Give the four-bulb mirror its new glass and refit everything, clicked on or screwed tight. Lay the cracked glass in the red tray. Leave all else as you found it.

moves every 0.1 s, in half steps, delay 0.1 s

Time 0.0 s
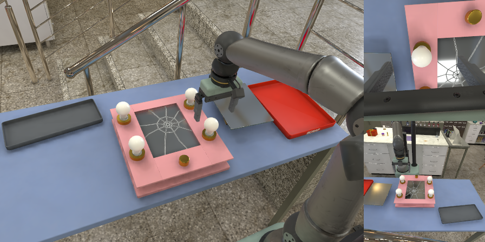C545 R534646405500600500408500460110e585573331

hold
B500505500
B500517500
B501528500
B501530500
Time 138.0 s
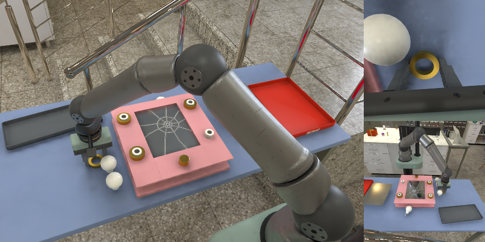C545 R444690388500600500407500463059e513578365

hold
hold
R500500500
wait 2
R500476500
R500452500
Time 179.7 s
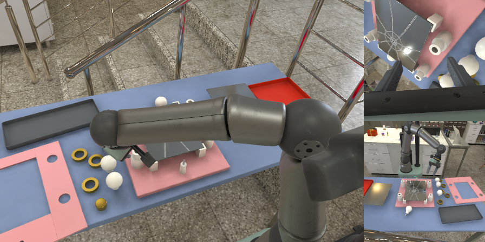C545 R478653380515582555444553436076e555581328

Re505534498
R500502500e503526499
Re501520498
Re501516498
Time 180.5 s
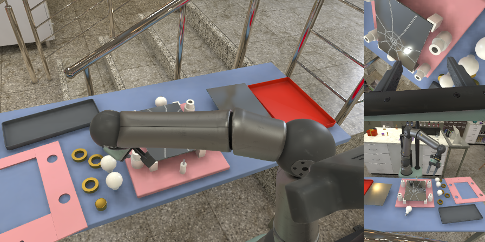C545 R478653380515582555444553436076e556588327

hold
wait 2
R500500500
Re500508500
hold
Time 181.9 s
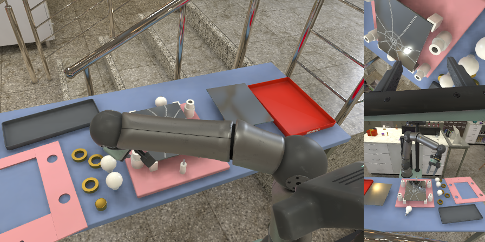C545 R478653380515582555444553436076e557598327

Re500540500
R500498500e497542501
Re497542501
Re496542500
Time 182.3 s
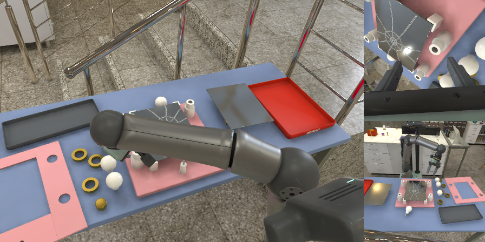C545 R478652380515582555444553436076e557607327

Re495542502
Re493542501
Re493542501
Re492542503
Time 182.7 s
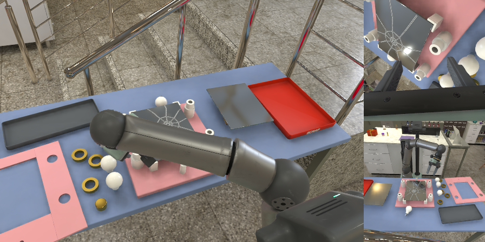C545 R478652380515582555444553436076e557616327

Re490544502
Re488546503
R500502500e488546503
Re487546505
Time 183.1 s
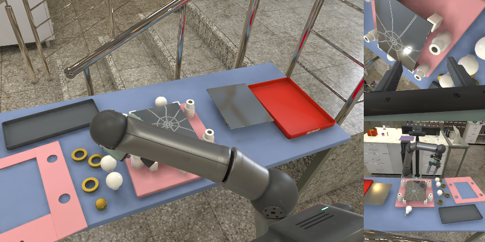C545 R478653380515582555444553436076e554628327

Re485546504
Re485544504
Re485538504
Re487530505
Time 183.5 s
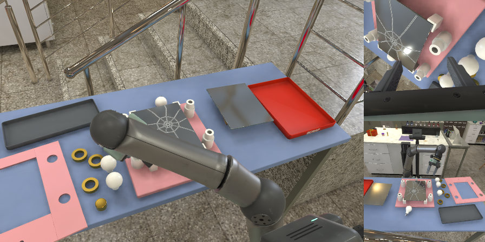C545 R478653380515582555444553436076e552636328

Re488526503
Re488522502
R500502500
Re493514501
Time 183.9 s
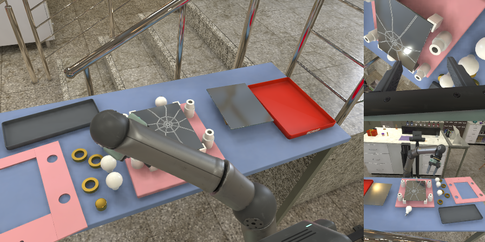C545 R478653380515582555444553436076e549642329

R500502500
hold
hold
hold
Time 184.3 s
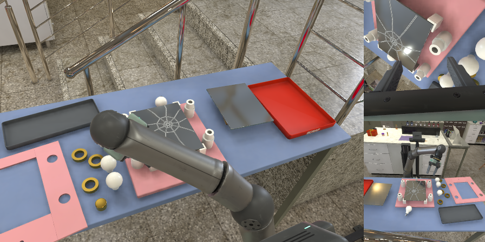C545 R478653380515582555444553436076e549644329

hold
R517510501511494494500
R534518502523486488500
R543518501530476485500
R541518505536470481500
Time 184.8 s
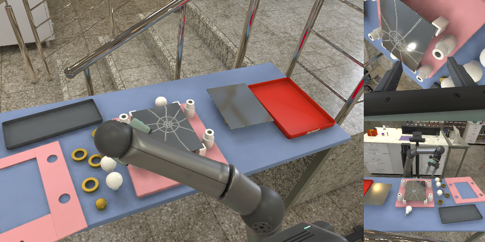C545 R483655380515574565452563439076e561640324

R542516503542470479500
R540518502542470479500
R539518501540468478500
R539516499540468478500
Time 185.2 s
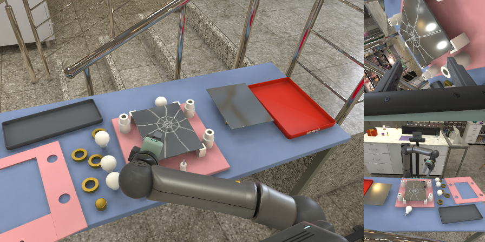C545 R492659381507549587477586454076e580638317

R539516499542470479500
R538516499540472478500
R534518497534476482500
R529516497525482487500
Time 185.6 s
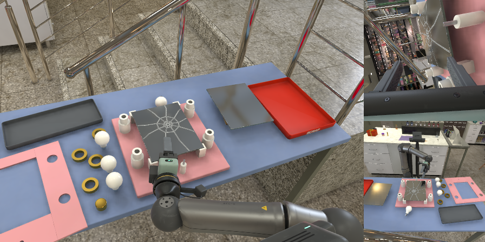C545 R500662381492520598500598480076e596640311

R518510499512490492500e531508498
hold
hold
hold
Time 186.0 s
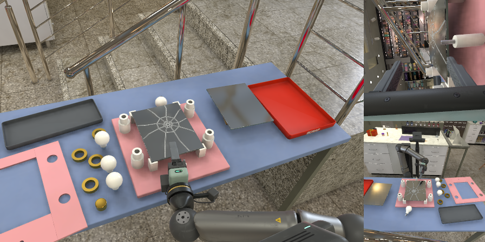C545 R503664380486512598506599489076e600641311

R499512506499500502500
R498522514
R497524518
R497522523
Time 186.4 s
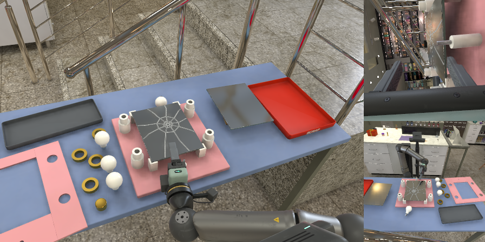C545 R503667382486512598505599488076e599641311

R496514531
R495506537
R494502539
R494502539
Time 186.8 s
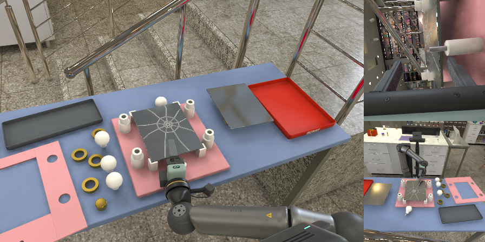C545 R502669389486512598505599488076e596640312

R495500533
R496500524500500500482
R498498510
R499496502500500500476
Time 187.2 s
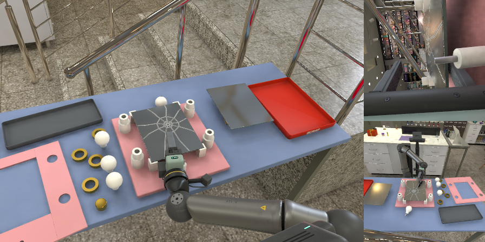C545 R501670395486512598505599488064e593640312

R501496498
R501500498499498502483
R501502498
R501502498500500500484
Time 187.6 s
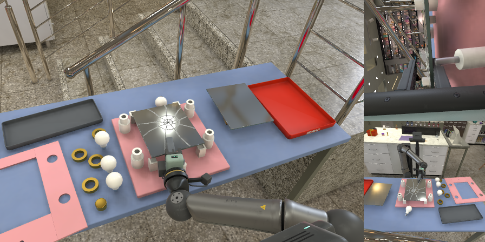C545 R501669395485513598504599488023e594640312

R500502500
R500502500
R500500500500500500495
hold
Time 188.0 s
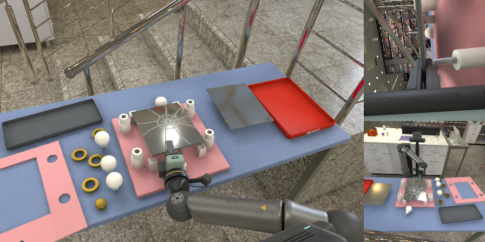C545 R501670395485512598505599488005e594640312

hold
R500500500
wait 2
R500478500
R502456501
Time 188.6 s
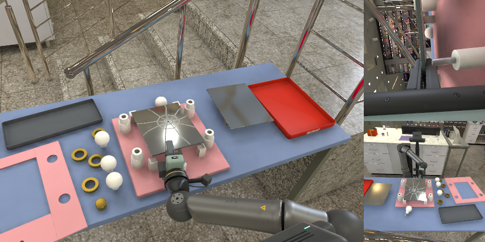C545 R501669395485514598505599487005e594640312

R504436500e516502503
R511428505e522504505
R536430518504500500500
R565440532
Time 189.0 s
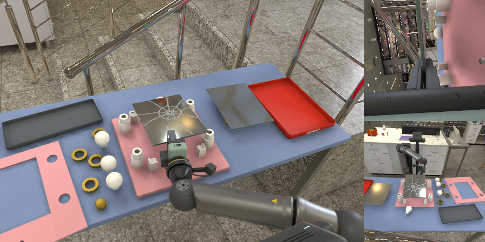C545 R505655397485515598506599485005e600641312

R587462541502502501500e566518489
R594486545500502500500e570520495
R595496547501500498500e570524495
R596498545501500498500e565526491
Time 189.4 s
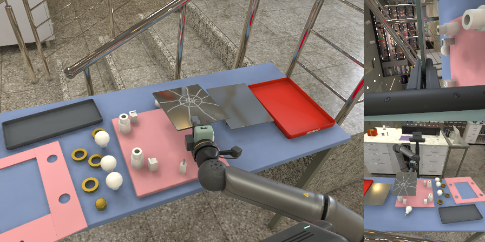C545 R524651407485518597506598483005e615645310

R596498545500502500500e560528491
R596498545500502500500e560530497
R595498547501502498500e555532498
R595498547501502498500e550530495
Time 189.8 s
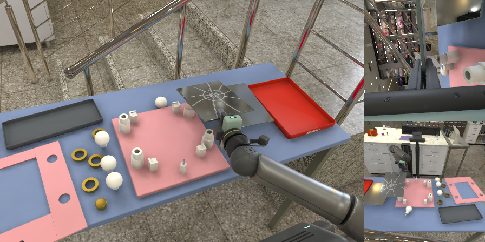C545 R546651417486521597507598480005e628652310

R594498545500500500500e538526483
R596498545498500499500
R596496545
R595496547501502498500e534528502
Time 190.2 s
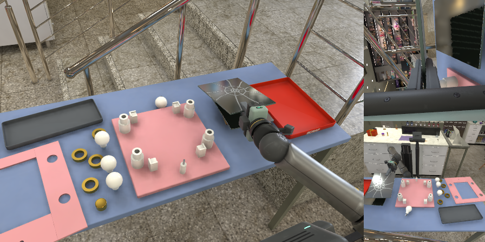C545 R564652426485525596509597477005e635656308

R596496545501502498500e537530509
R596498545500502500500e538530512
R594496545500500500500e537530516
R595496547501500498500e537532520
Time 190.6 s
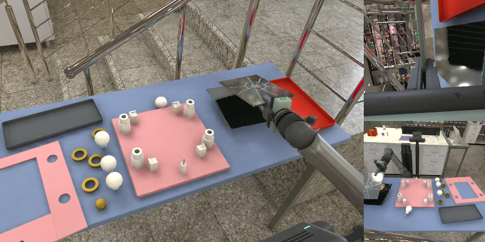C545 R587652438486528595510596473005e645665312

R595496547501502498500e535534524
R596498545501502498500e534534528
R596498545500500500500e532536531
R594502545500500500500e530536532
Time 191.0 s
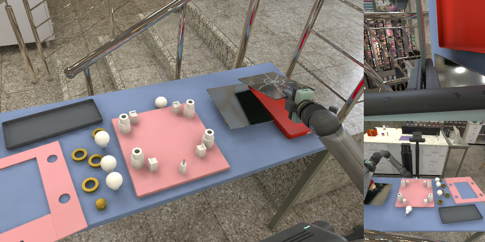C545 R606652447487531594511595470005e651670317

R588518544e529538528
R578536537503502499500e529540519
R551552524
R524556510
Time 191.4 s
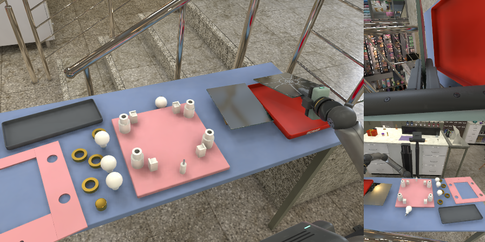C545 R624659456487533594512594468005e657678324

R506550502
R501542498
R499534497
R498530499500500500513
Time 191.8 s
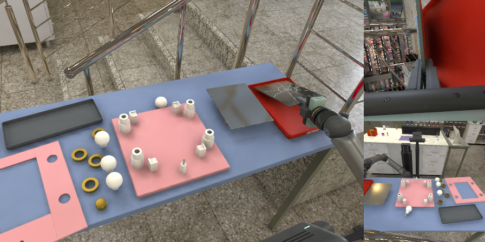C545 R626670457488533594512594469005e660682322

R499516502493500497500
R499506502485500494514
R500502500482500492500
R499504497480498491514
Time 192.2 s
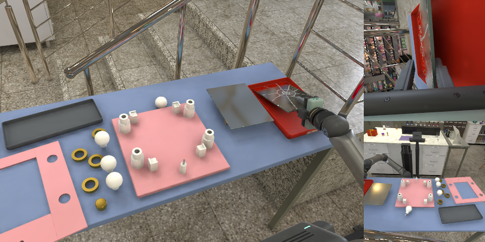C545 R626673457489542590516590460033e659681324

R499506497478498491500e488486528
R499510497476500490511
R500512496478500491500
R499514493480500491508
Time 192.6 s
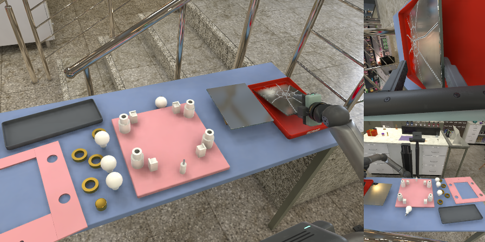C545 R626675457491556583521582447058e656678328

R499516491482502492500
R499516491483500493504
R501514492491500496500
R502512490
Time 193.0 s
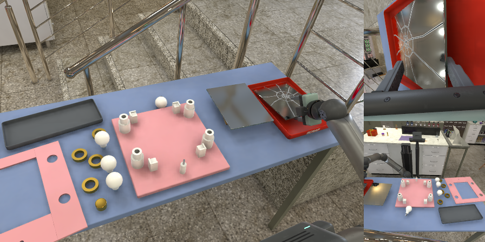C545 R625679455495566575525573437070e653674331

R501506487
R501504487
R502502486
R504500484
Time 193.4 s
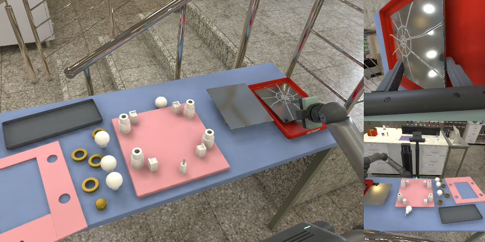C545 R626680453495566575525574437070e654675328

R507496483
R506494485
R504496491
R502498496
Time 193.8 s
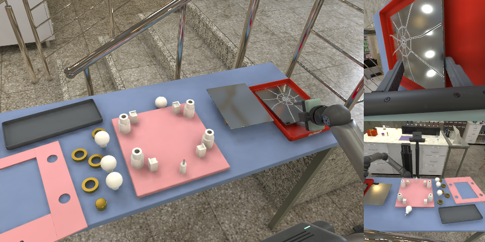C545 R627680449495566575525573437070e655675325

hold
hold
R500476500e497496512
R498450499
R487428495506502502500
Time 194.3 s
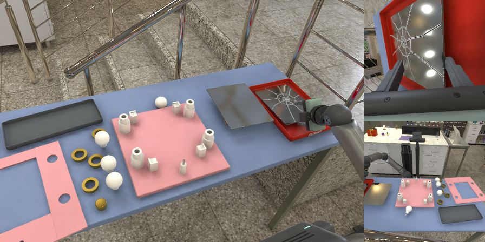C545 R627676449495566575525573437070e654674326

R472420488513502505500
R449432476519504506503e486482472
R431454464523506508500e489486454
R418474458525504508500e488488441
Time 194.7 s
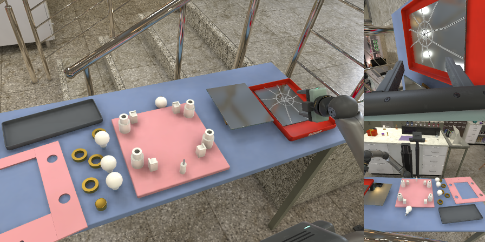C545 R621663446494559580522579443070e651670324

R414488457527504507500e485488437
R412494456527504509500e483486438
R413494454525504508500e480484446
R413494454525504508500e493496471
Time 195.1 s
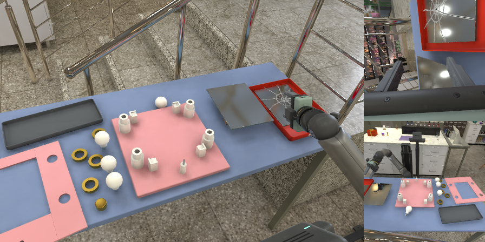C545 R600658435495540592514591461073e646666307

R413494454525504508503e504506491
R413494454527504509500e497500497
R413496454527504509500e490492502
R422510458522504509500e487486505
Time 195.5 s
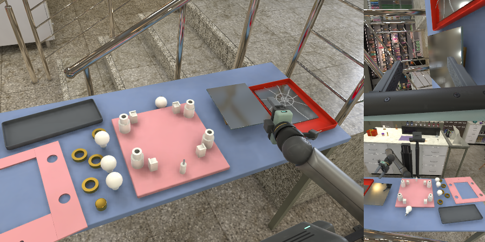C545 R581657425496521598507598480076e645666306

R434526465518504508500e483484504
R461536479513502505500e488490503
R485538494e497496503
R498524499e501500503
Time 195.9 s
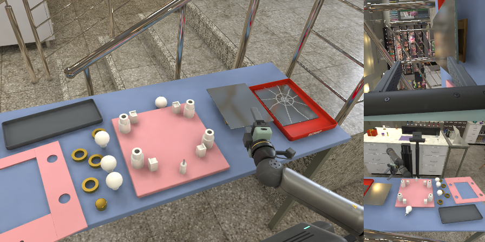C545 R569663419498508600502600492076e643663307

hold
hold
hold
R501510507501500498500
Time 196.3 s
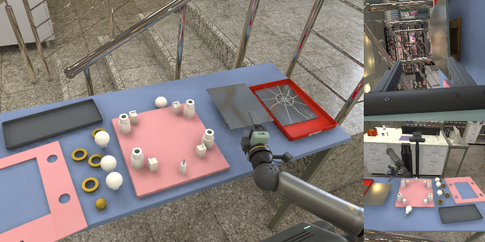C545 R569665419498508600502600492076e643664307

R503522514
R501526518
R500522522
R498514530
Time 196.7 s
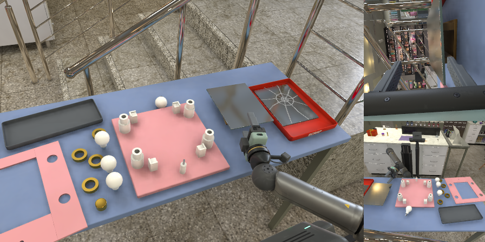C545 R569670423498508600503600492076e642662309

R500506537
R501502539
R501500539e486488527
R499500532e490490524
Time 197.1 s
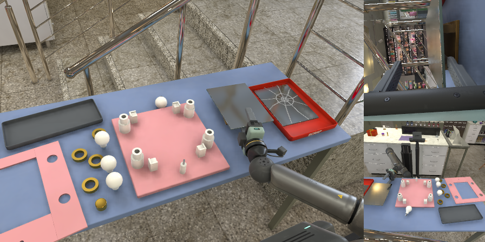C545 R569671431498508600503600492076e639659314

R501500524500500500482e491492516
R500502511e494496508
R499502502500500500479e498500504
R501504498e500502500
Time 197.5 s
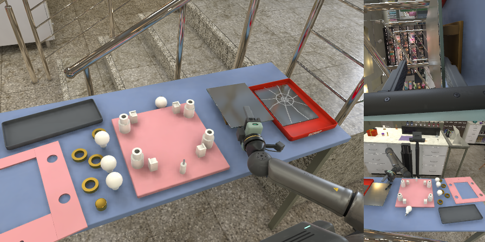C545 R569671434498508600503600492040e638658316

R501508498500500500483e502502501
R501510498
R501510498500500500484
R501510498
